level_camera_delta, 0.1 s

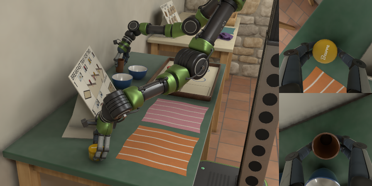R -99 643 1864, -22 97 14, 56 0 83, 44, tips 0 -31 145, 12 31 146, -12 31 146. L -131 670 964, -24 97 -8, -33 0 95, 46, tips 0 32 145, 12 -32 147, -12 -32 147. Base. Camera 696, 1 41 91, 100 -4 0

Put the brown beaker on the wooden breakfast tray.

R509454502500500500486t500511497i500491498m500490498 L501451505500500500485t500488497i500511498m500511498
